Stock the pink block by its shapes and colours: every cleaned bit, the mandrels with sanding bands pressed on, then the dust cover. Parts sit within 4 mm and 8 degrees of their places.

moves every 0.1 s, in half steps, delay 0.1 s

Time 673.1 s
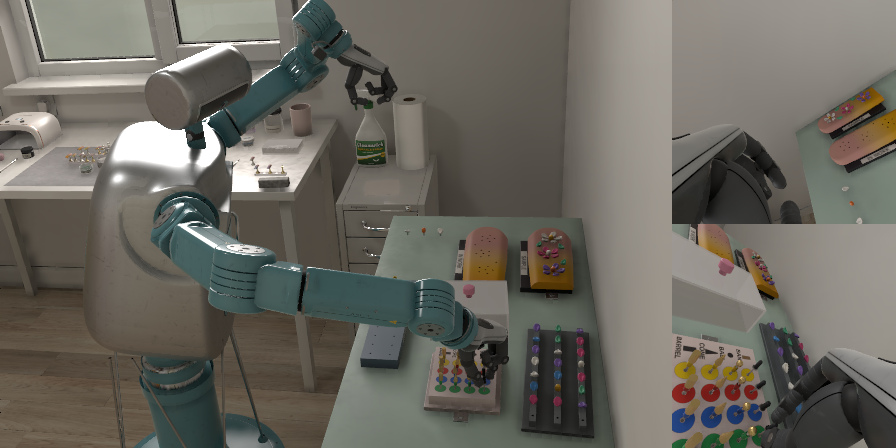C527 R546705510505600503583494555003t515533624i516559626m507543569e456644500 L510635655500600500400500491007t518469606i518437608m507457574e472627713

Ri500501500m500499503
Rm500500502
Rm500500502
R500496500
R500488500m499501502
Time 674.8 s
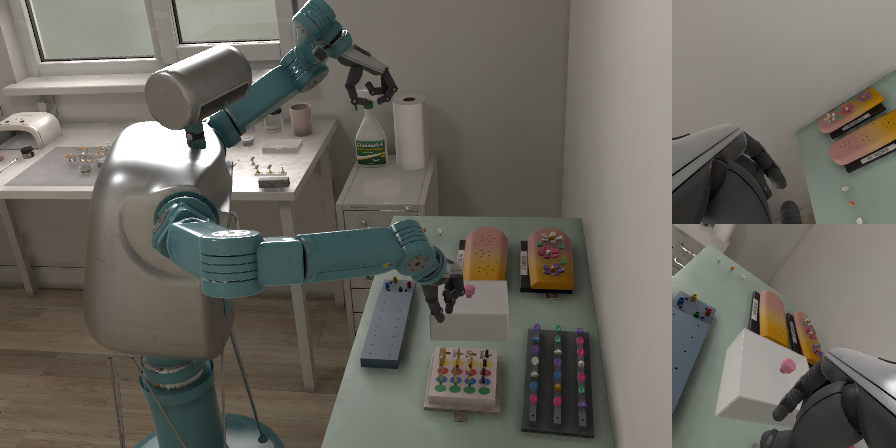C527 R533696549504600504562494579005t515533624i516561626m506544574e454637500 L510635655500600500400500491007t518469606i518437608m507457574e472627712

R468500596500474500500
R470500596502474500500e533476531
R470502596502474502500
R468500598500474500500
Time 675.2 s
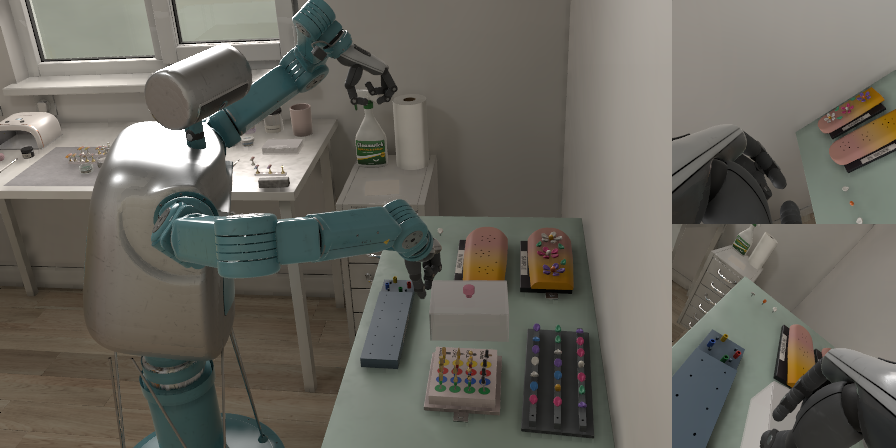C527 R527696570503600505545495589005t515533624i516561626m506544574e460632506 L510635655500600500400500491007t518469606i518437608m507457574e472627712

R468500598500474500500
R470500596502474500500
R470502592502476500500
R473506585502484500500e536498540
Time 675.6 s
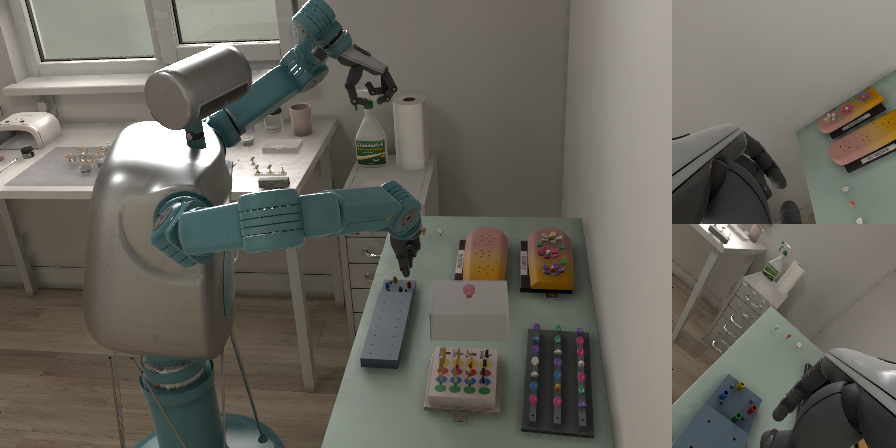C527 R520696591502600505527495596005t515533624i516561626m506544574e469628515 L510635655500600500400500491007t518469606i518437608m507457574e472627712

R477512571
R486520542
R494522519500500500500
R498518504
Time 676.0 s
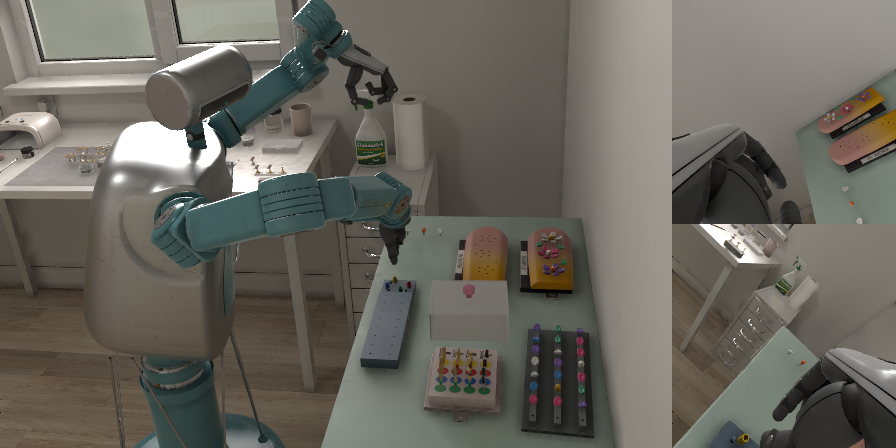C527 R515699606501600506520494598005t515533624i516561626m506544574e475627523 L510635655500600500400500491007t518469606i518437608m507457574e472627712

R500510500
hold
hold
R500508500
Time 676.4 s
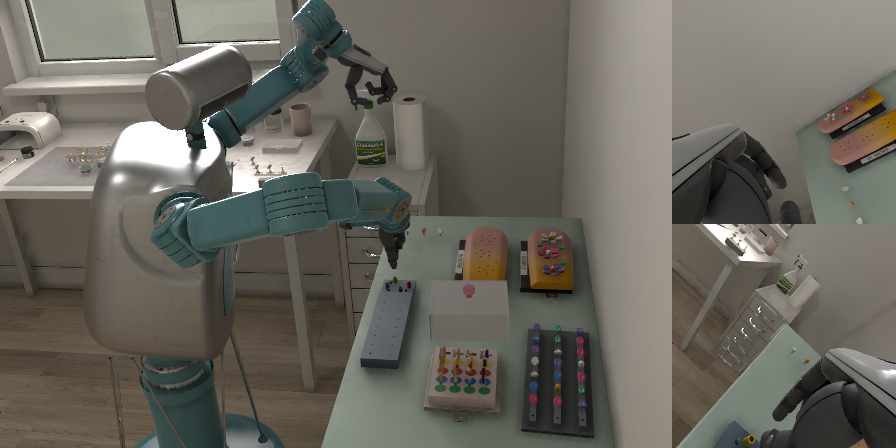C527 R515701606501600505520494598005t515533624i516561626m506544574e476628524 L510635655500600500400500491007t518469606i518437608m507457574e472627712

R500520500
R500534500
R500544500
R500538500
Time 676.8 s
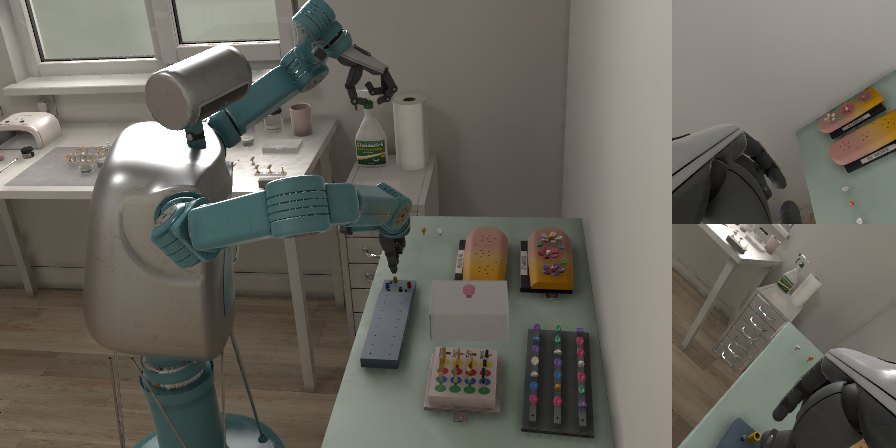C527 R515705606501600505520494598005t515533624i516561626m506544574e478629524 L510635655500600500400500491007t518469606i518437608m507457574e472627712

R498526500t500503500i500496500
R500514500t500505500i500493500
R500508500t500505500
Rt500505500i501493499
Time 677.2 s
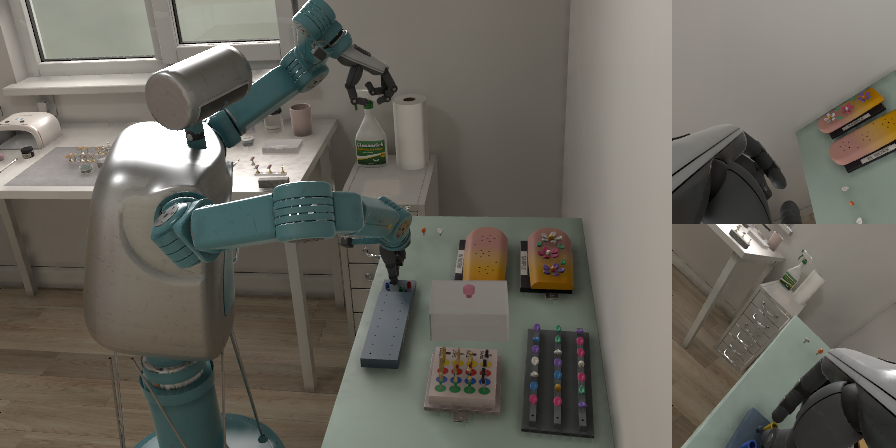C527 R515712606501600505520494598000t515536624i516557626m506544574e479632525 L510635655500600500400500491007t518469606i518437608m507457574e472627712

Rt500502499i501496498
Rm500500498
hold
Rm500500497
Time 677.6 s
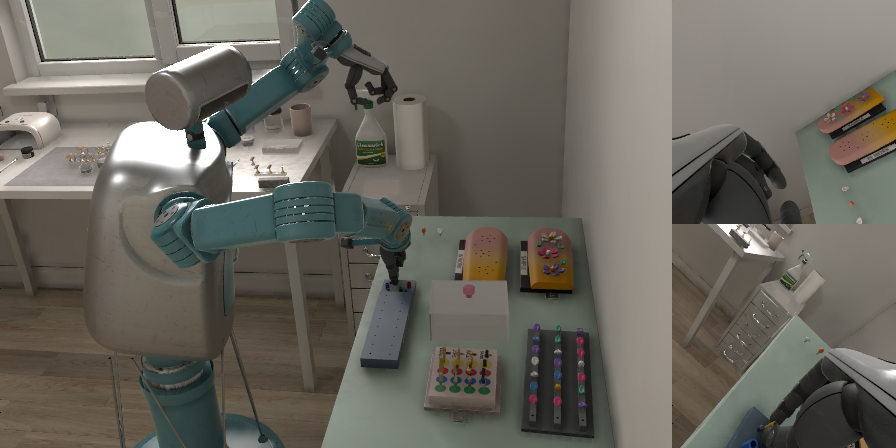C527 R515712606501600505520494598000t515536625i516555626m506544574e479632525 L510635655500600500400500491007t518469606i518437608m507457574e472627712

R500494500i500497500
R500484500
R500462500
R502444498
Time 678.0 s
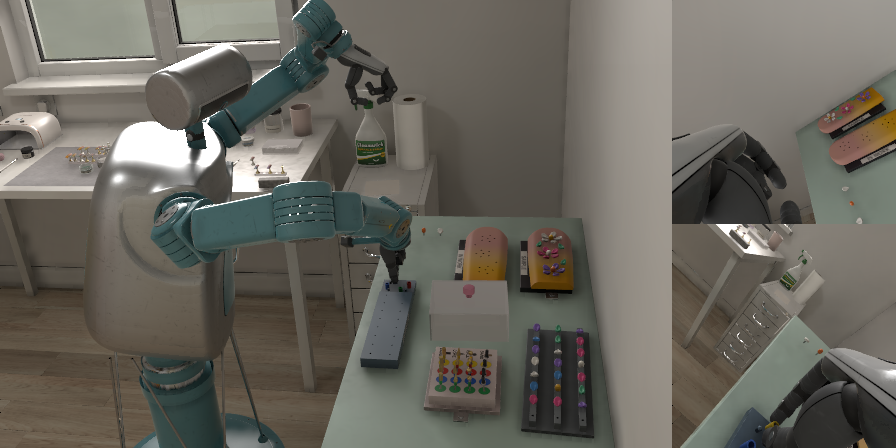C527 R515710606501600505520494598000t515536624i516555626m506544571e479632525 L510635655500600500400500491007t518469606i518437608m507457574e472627712

R510434479500506500500
R519436454500514502500
R530460426500522500500
R539486409500530500500
